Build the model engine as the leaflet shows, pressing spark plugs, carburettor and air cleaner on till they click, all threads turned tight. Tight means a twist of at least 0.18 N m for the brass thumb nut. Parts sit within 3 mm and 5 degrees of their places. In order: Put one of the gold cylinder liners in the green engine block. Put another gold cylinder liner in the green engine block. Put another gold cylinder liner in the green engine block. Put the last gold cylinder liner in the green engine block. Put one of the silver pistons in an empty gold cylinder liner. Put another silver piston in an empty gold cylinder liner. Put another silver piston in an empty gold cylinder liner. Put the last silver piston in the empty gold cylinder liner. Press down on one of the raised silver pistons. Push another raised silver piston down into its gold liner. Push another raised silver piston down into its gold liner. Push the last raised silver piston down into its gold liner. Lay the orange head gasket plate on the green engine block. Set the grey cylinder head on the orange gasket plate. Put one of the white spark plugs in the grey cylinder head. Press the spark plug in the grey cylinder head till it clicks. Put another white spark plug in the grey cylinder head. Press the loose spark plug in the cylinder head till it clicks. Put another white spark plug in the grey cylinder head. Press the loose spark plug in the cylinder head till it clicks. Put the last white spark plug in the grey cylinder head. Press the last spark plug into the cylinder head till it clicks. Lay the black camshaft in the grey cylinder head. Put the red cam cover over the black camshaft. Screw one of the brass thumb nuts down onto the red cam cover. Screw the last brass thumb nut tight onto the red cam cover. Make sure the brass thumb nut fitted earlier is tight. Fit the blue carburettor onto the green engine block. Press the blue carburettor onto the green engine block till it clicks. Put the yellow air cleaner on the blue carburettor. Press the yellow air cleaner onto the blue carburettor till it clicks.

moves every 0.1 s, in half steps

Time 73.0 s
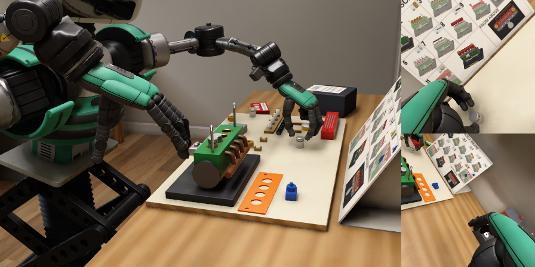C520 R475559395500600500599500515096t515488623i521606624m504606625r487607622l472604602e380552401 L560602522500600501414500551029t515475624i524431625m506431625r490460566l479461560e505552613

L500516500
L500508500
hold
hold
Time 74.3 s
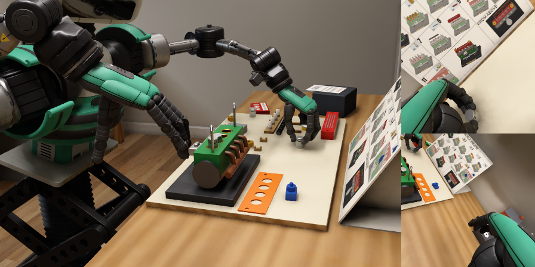C520 R475559395500600500599500515096t515488623i521606624m504606625r487607622l472604602e380552401 L560604522500600501414500551016t515470625i524439626m506439626r490460566l479461560e505553613

Lt501491497i499504498m500502498r500500499l500500499
Lt501487496i499505498m500502498r500500497l500500497
L500492500t501489497
L500482500m500504499r500500497
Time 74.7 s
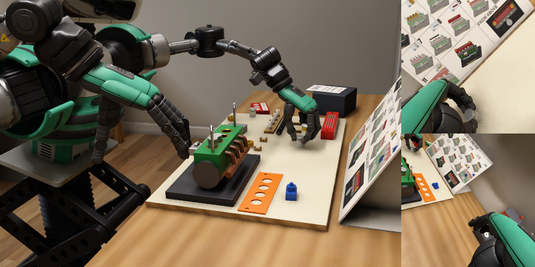C520 R475559395500600500599500515096t515488623i521606624m504606625r487607622l472604602e380552401 L560603522500600501414500551014t515468624i524440625m506438625r490460563l479461557e505553613

L491462495i499506499r500500497l501499498
L479442485l501499498
L462434471m500505498r500500497l501499498
L444438458t501490498i499506498r500500497l500500498
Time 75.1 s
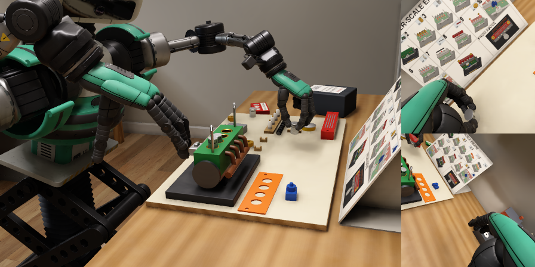C520 R475559395500600500599500515096t515488623i521606624m504606625r487607622l472604602e380552401 L554591518500600500414500551013t515468624i524440626m507438625r491460560l479460555e506550612

L434442451l500500498e513470472
L431444448t502488497m499506498r499499497l500500498e514466467
L430446450t502486496i499506498l500499498
L430448450
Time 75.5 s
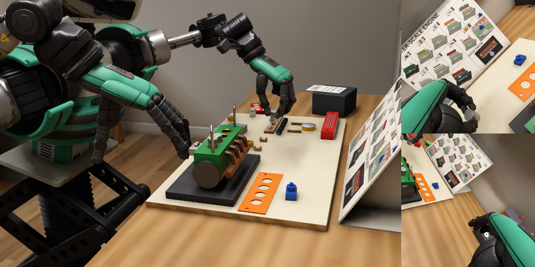C520 R475559395500600500599500515096t515488623i521606624m504606625r487607622l472604602e380552401 L539579506500600500414500551013t515467624i524440626m506439625r490459557l479459552e509543605

L431446448m500506497r500499499l500499499
L431446448t502487496r500498499l500499499
L430446450e509460445
L429448448e507456438
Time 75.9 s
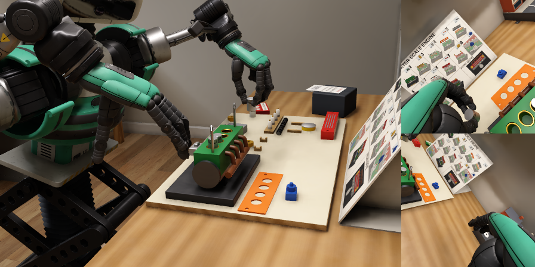C520 R475559395500600500599500515096t515488623i521606624m504606625r487607622l472604602e380552401 L524567495500600500414500551013t515467624i524440626m506439625r490457556l478458551e511536593

L429462448e503462437
L427486447e501468436
L439522454e505490444
L462558471e509512464
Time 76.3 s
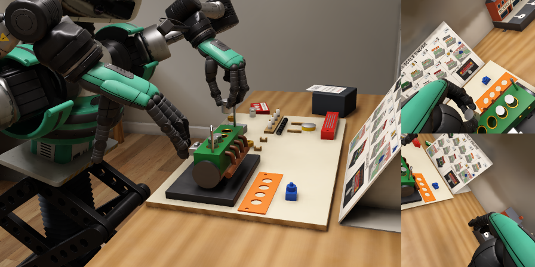C520 R475559395500600500599500515096t515488623i521606624m504606625r487607622l472604602e380551401 L509568484500600500414500551013t515467624i524440626m506439625r490457556l478458551e512529580

L481570489
L494554498
L499530502
hold
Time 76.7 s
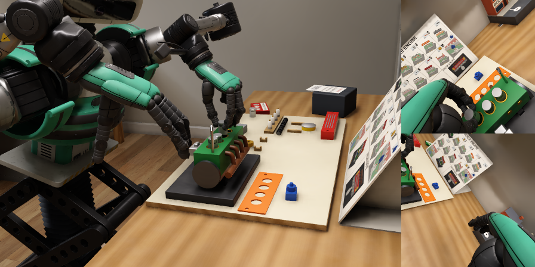C520 R475559395500600500599500515096t515488623i521606624m504606625r487607622l472604602e380552401 L508578484500600500414500551013t515467624i524440626m506439625r490457556l478458551e514534578

hold
L500500500
hold
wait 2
L497502500
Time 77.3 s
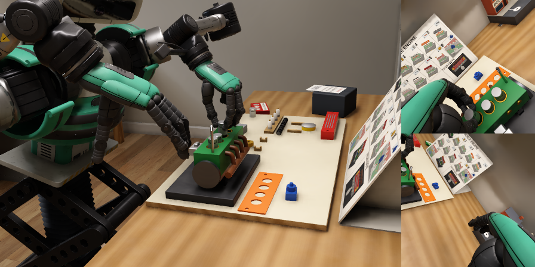C520 R475559395500600500599500515096t515488623i521606624m504606625r487607622l472604602e380552401 L508578484500600500414500551013t515467624i524440626m506439625r490457556l478458551e514534578

L496504499
L497506500
L502508501
L502510501
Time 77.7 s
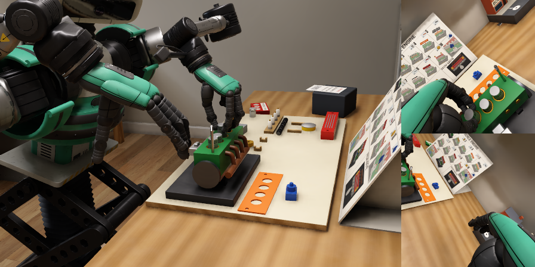C520 R475559395500600500599500515096t515488623i521606624m504606625r487607622l472604602e380552401 L508580484500600500414500551013t515467624i524440626m506439625r490457556l478458551e514535578

L500510500
L498508499
L498508499
L499508502
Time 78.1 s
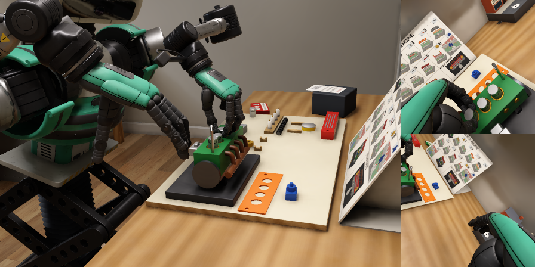C520 R475559395500600500599500515096t515488623i521606624m504606625r487607622l472604602e380552401 L508582483500600500414500551013t515467624i524440626m506439625r490457556l478458551e514536578

hold
hold
Lt501490497i499505498m500504498
Lt500497499i500502499m500502499
Lt500501500i500499500m500499500
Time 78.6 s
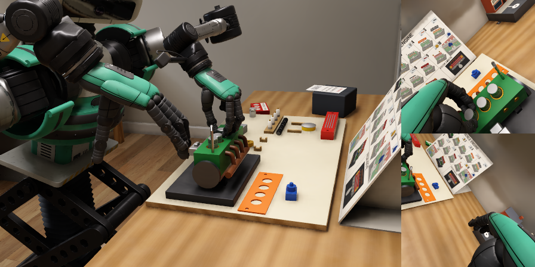C520 R475559395500600500599500515096t515488623i521606624m504606625r487607622l472604602e380552401 L508582484500600500414500551013t515468624i524440625m506438625r490457556l478458551e514536578

Lt500501500m500499500
Lt500502500i500498500m500498500
L500496500t500502500i500497500m500498500
L500472500t500506500i500492500m500494500r500501501l500501501
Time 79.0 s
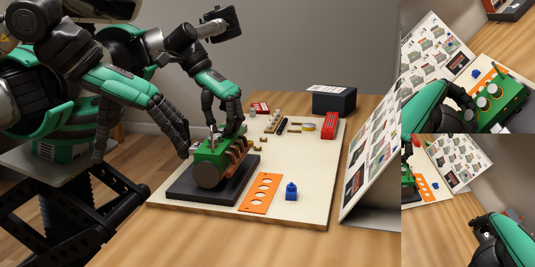C520 R475559395500600500599500515096t515488623i521606624m504606625r487607622l472604602e380552401 L508582484500600500414500551018t515470624i525438625m506436625r490457556l478458551e514536578

L502442501i499492500r500503503l500500503
L506418515r500502506l500501504e489464519
L510412537500502500500i499498500r500501504l501503504
L517438567500504500500r500500503l501502505
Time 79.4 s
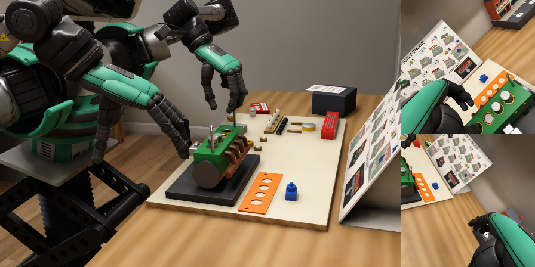C520 R475559395500600500599500515096t515488623i521606624m504606625r487607622l472604602e379551401 L509566487500600500414500552029t515475624i524431625m506431625r490460561l478459555e512530582

L524480590500504500500r500500502
L529508600500504500500r500500502l500500503
L528524601502504501500r500500502
L525532599502506501500r500500502
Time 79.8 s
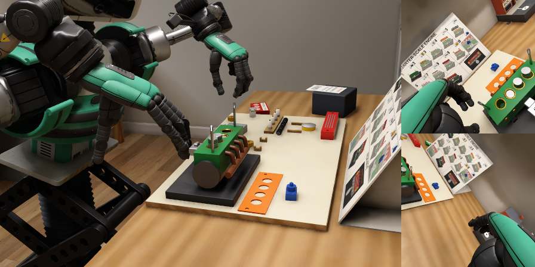C520 R475559395500600500599500515096t515488623i521606624m504606625r487607622l472604602e379551401 L515566508500600500416500554029t515475624i523431625m506431625r490460563l478461559e507537605

L525534599r500500502
L526534600500504500500r500500502
L527532598500504500500
L527532598500504500500
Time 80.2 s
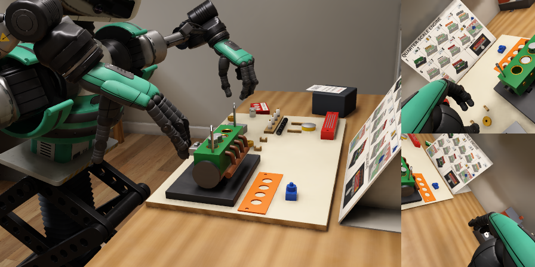C520 R475559395500600500599500515096t515488623i521606624m504606625r487607622l472604602e379551401 L520574530500600500418500557029t515475624i523431625m506431625r490460565l478461559e492546627

L526534600500504500500
L525534599500504500500
L527534598500504500500e404526550
L527534598500504500500e410528537
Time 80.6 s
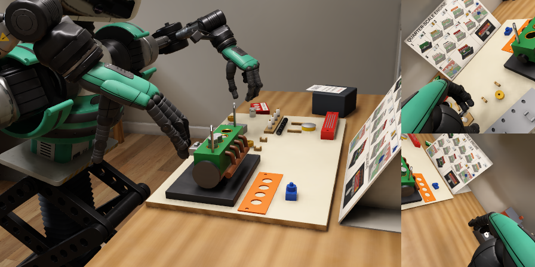C520 R475559395500600500599500515096t515488623i521606624m504606625r487607622l472604602e380551401 L526582552500600500420500560029t515475624i523431625m506431625r490460566l478461559e470552641

L527534598500504500500e416526526
L527532598500504500500
L526534600500504500500
L526534600503504500500
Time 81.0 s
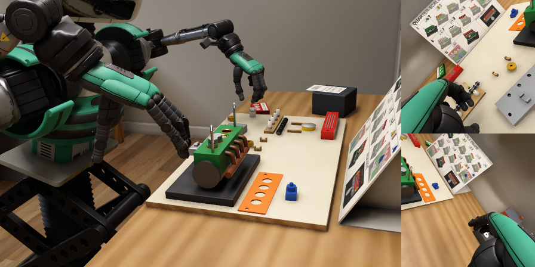C520 R475559395500600500599500515096t515488623i521606624m504606625r487607622l472604602e380552401 L532589574500600499422500562029t515475624i523431625m506431625r490460566l478461559e453557646

L527532598503504500500e458510504
L523530585500504500500e470512501
L519522565500504500500
L509510536501502498500
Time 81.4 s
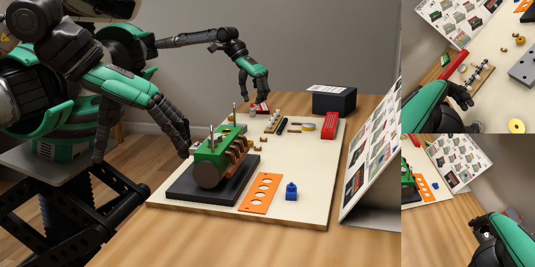C520 R475559395500600500599500515096t515488623i521606624m504606625r487607622l472604602e380551401 L537596592500600500424500565029t515475624i523431625m506431625r490460566l478461559e446558646

L502504510
hold
hold
L500498500
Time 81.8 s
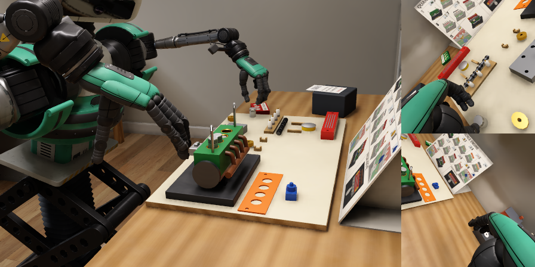C520 R475559395500600500599500515096t515488623i521606624m504606625r487607622l472604602e380551401 L538596593500600500424500565029t515475624i523431625m506431625r490460566l478461559e446558646

hold
L499504502
L499514504
L498524506
L496528505
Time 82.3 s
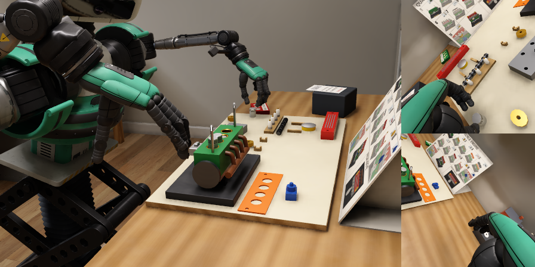C520 R475559395500600500599500515096t515488623i521606624m504606625r487607622l472604602e380551401 L537599594500600500424500565029t515475624i523431625m506431625r490460566l478461559e445558646

L499526502
L499520502
L500512500
L500504500
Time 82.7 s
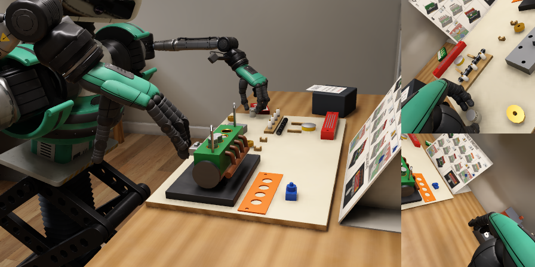C520 R475559395500600500599500515096t515488623i521606624m504606625r487607622l472604602e380551401 L537604594500600500424500565029t515475624i523431625m506431625r490460566l478461559e444558646

hold
hold
Lt500495500i500505500m500504500
L500500500
Lt500495500i500505500m500504500
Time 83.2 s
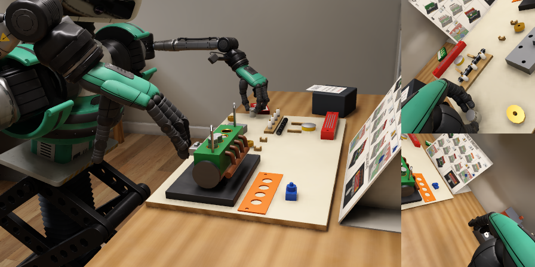C520 R475559395500600500599500515096t515488623i521606624m504606625r487607622l472604602e380551401 L537604594500600500424500565021t515471624i523435625m506434625r490460566l478461559e444558646

Lt500496500i500505500m500504500
Lt500496500i500505500m500504500
Lt500496500i500505500m500504500
Lt500501500i500500499m500505500
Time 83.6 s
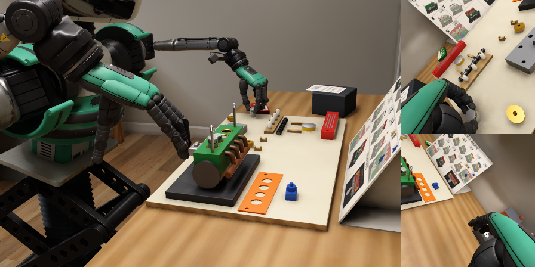C520 R475559395500600500599500515096t515488623i521606624m504606625r487607622l472604602e380551401 L537604594500600500424500565016t515469625i524439626m506438625r490460566l478461559e444558646

Li500499499m500505500
Lt501494498i500503499m500501499
Lt501487497i499506499m500501499r500500498l501500499
Lr500500497l501500497
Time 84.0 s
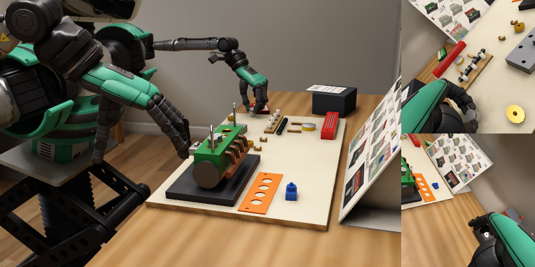C520 R475559395500600500599500515096t515488623i521606624m504606625r487607622l472604602e380551401 L537604594500600500424500565014t515468624i524439625m506439625r490460565l479461559e444558646

Li499506498m500503498
L500492500i499507498m500505498r500500497
L500480500r500500497l501499498
L498460493500502500500l501499498
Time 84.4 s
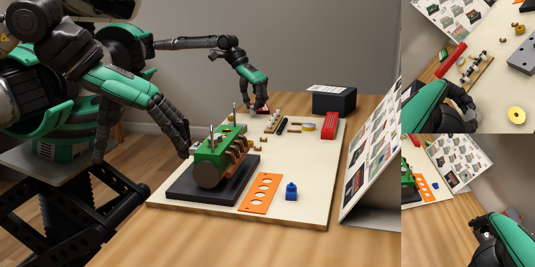C520 R475559395500600500599500515096t515488623i521606624m504606625r487607622l472604602e380551401 L537601594500600500424500565014t514468624i524439625m507439625r490460561l479460555e444558646

L495436478500508500500t502489497r500500497l500499498e520504498
L490426455500512500500e527504499
L482434431500516500500r500499497l500500498e539494496
L476450413499518502500t501488497i499507498l500500498e549492494
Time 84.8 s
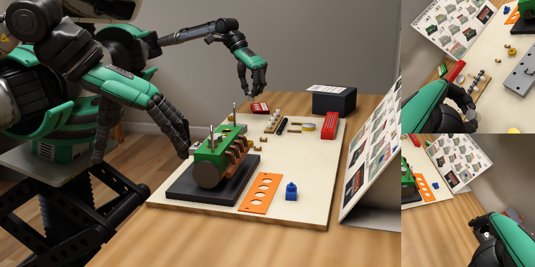C520 R475559395500600500599500515096t515488623i521606624m504606625r487607622l472604602e380552401 L534586582500600500431500572013t515468625i524439625m507439625r490460558l479460553e450558646

L476460404499518502500t501487496
L474464403499518502500i499508498m499505498r499499499l500499498
L474466403500518500500t502487496r499499499
L474466403500518500500
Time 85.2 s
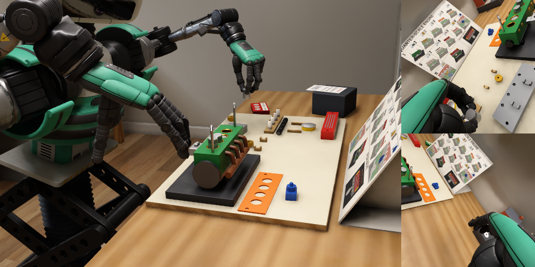C520 R475559395500600500599500515096t515488623i521606624m504606625r487607622l472604602e380552401 L529579561500600500441500581013t514467624i525439626m506439625r490458557l478459551e463555644

L474466403499518502500r500499499
L474466403499518502500
L477466403498518499500t502487496i498509497m500506497r500499499l500499500
L477466403498518499500e581472453
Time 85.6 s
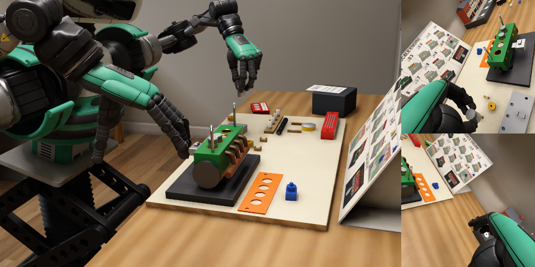C520 R475559395500600500599500515096t515488623i521606624m504606625r487607622l472604602e380552401 L523571539500600500453500588013t514467624i525440626m506440625r490458556l478458551e480550636

L474466403500518500500t502486496e579466443
L474466403500518500500m500505498r500499500e574464437
L474466403499518502500e568466431
L476466404497518500500e560466425
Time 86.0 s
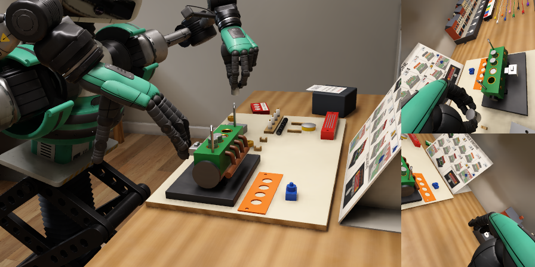C520 R475559395500600500599500515096t515488623i521606624m504606625r487607622l472604602e380552401 L518564518499600501466499594012t514467624i525440626m506440625r490457556l478458551e497543622

L475468401498518499500e557468420
L474484403498518499500e548474418
L474508406498518499500e540482421
L480538424497514500500
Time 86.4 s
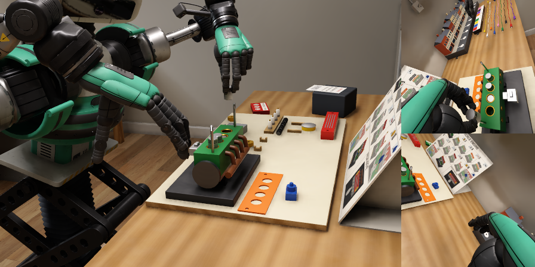C520 R475560395500600500599500515096t515488623i521606624m504606625r487607622l472604602e380552401 L512563497500600501479499598012t514467624i525440626m506440625r490457556l478458551e508537604

L487570450499512502500
L494574476t503486496i497510497
L497558495498502499500
L499532502
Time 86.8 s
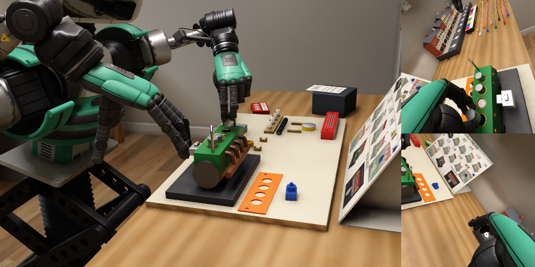C520 R475559395500600500599500515096t515488623i521606624m504606625r487607622l472604602e380552401 L511576492500600500483500599013t515467624i524439626m506440625r490457556l478458551e511541599

L499512502
hold
hold
L503506503495500506500
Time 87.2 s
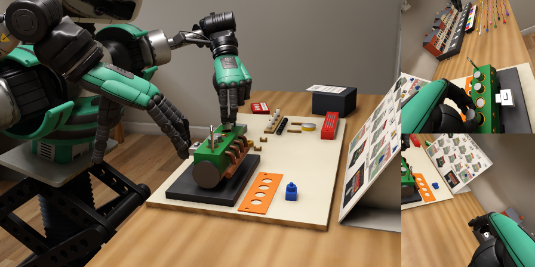C520 R475559395500600500599500515096t515488623i521606624m504606625r487607622l472604602e380552401 L511577492499600499483500599013t515467624i523439626m506440625r490457556l478458551e511542599

L503510505493500512500
L502506504494500510500
hold
hold
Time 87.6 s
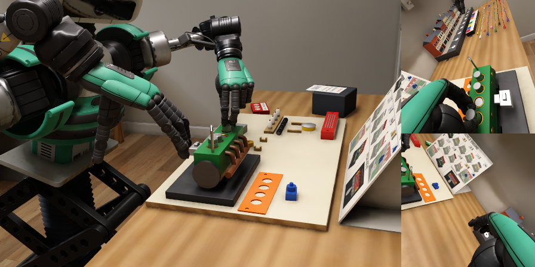C520 R475559395500600500599500515096t515488623i521606624m504606625r487607622l472604602e380552401 L511578492494600496483503599013t515467624i523439626m506440625r490457556l478458551e510545602

L500498500
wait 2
L499498502
L500500500
L500504500t501486496i499511496m500504499
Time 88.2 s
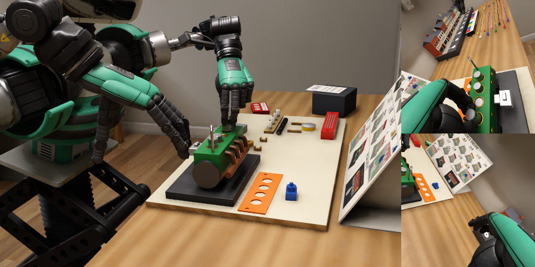C520 R475559395500600500599500515096t515488623i521606624m504606625r487607622l472604602e380552401 L511578492494600496483503598013t515467624i523439626m506440625r490457556l478458551e510545602

L500508500
L500508500
L500510500
L498510499
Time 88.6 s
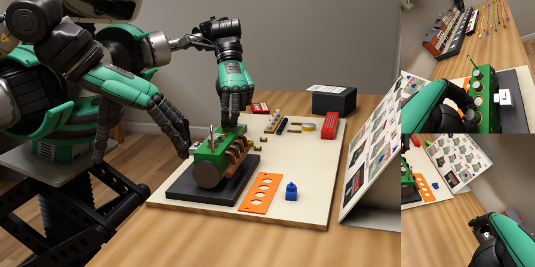C520 R475559395500600500599500515096t515488623i521606624m504606625r487607622l472604602e380552401 L511580492494600496483503598012t513467624i525441625m506439625r490457556l478458551e510546602

L497510500t504486496i497510496m500505498
L499508502
L500506500
L500502500
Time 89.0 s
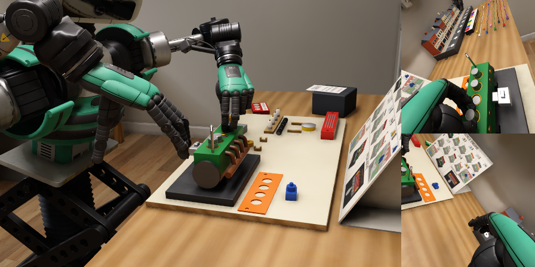C520 R475559395500600500599500515096t515488623i521606624m504606625r487607622l472604602e380552401 L511582492494600496483503598013t514468624i524440625m506440625r490457556l478458551e510546602

hold
hold
Lt502493498i499505498m500502499
Lt499500500i500501500m500501500
Lt500501500i500499500m500499500
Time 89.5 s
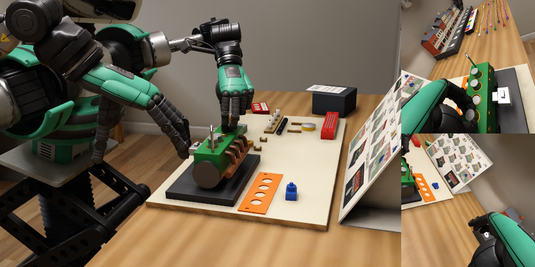C520 R475559395500600500599500515096t515488623i521606624m504606625r487607622l472604602e380552401 L511582492494600496483503598014t514469625i524440625m506439625r490457556l478458551e510546602

Lt500501500i500498500m500498500
Lt500502500i500498500m500497500
L500498500t500502500i500497500m500497500
L500484500t501507500i500493500m500493500r500502503l501502502e499490502
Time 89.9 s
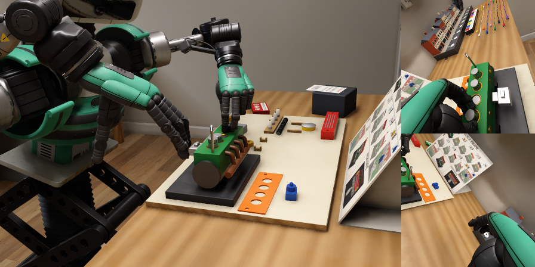C520 R475559395500600500599500515096t515488623i521606624m504606625r487607622l472604602e380552401 L511582492494600496483503598019t513471625i524437626m506436625r490457556l478458551e510546602

L500466500501500498500t501506500m500495500r500501503l500501503e498480499
L501448498504500495500t501504500r500502507l501502505e501474490
L505438497505502491500i500499500r500500504l500501503e501468483
L507454495505502491500t501499500r500501503l501502504
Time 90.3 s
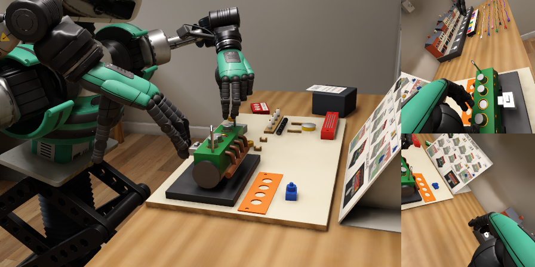C520 R475559395500600500599500515096t515488623i521606624m504606625r487607622l472604602e380551401 L512572492497600498484502599030t514476625i524431625m506432625r490459562l478460555e510541600

L508480496505500494500r500500502
L505496497l501501503
Lr500500502
Lr500500502
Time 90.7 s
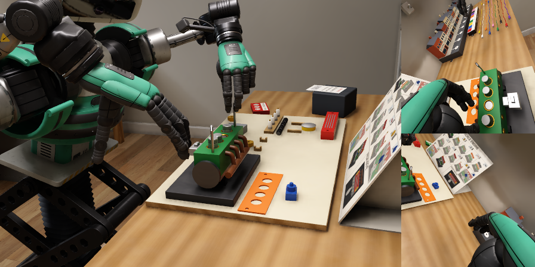C520 R475559395500600500599500515096t515488623i521606624m504606625r487607622l472604602e380551401 L513569491500600500484500599028t515475625i524431625m506431625r490459565l479461559e511539598

hold
Lr500501501
Lr500501501
L497494495498494499500
L493486486498482499500
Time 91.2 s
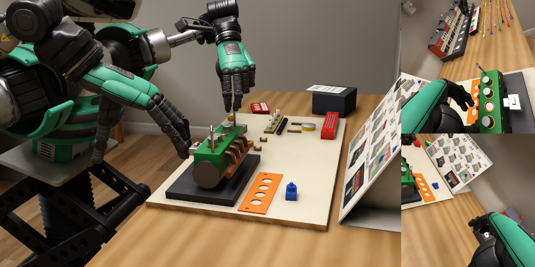C520 R475559395500600500599500515096t515488623i521606624m504606625r487607622l472604602e380551401 L513569490500600500480500598028t515475625i524431625m506431625r490460566l479461559e511539598

L485488472500468500500
L477500455502454501500
L475510445501444498500
L474514444501442498500e500454419
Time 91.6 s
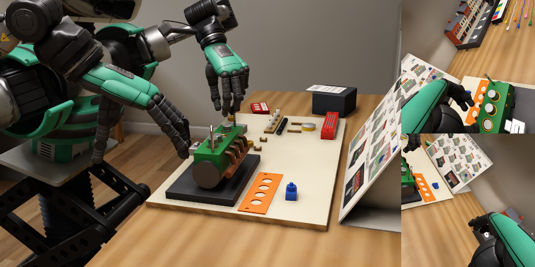C520 R475559395500600500599500515096t515488623i521606624m504606625r487607622l472604602e380551401 L508569480500600500447500585028t515475625i524431625m506431625r490460566l479461559e512532587

L474514444500442500500e494452414
L474514444498442499500
L477516452498448499500
L484526469500460500500
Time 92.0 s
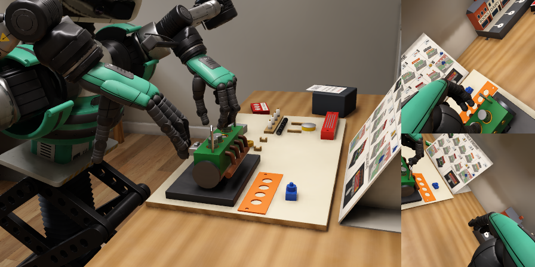C520 R475559395500600500599500515096t515488623i521606624m504606625r487607622l472604602e380552401 L503573469500600500418500557028t515475625i524431625m506431625r490460566l479461559e510524568

L493522484500476500500
L497510495498490499500
hold
L499498502500500500500
